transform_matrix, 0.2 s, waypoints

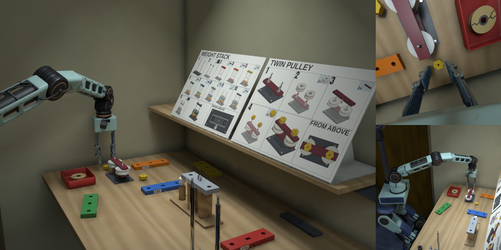R 680 168 55, 0 0 -100, -92 39 0, 44. Camera -325 -1220 628, 72 65 -25, 67 -74 0
matrix: -0.390 -0.921 -0.002 0.680 -0.921 0.390 0.003 0.168 -0.002 0.003 -1.000 0.055; gripper: 0.044

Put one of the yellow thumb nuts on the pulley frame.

matrix: -0.391 -0.920 -0.001 0.679 -0.920 0.391 0.003 0.168 -0.003 0.003 -1.000 0.051
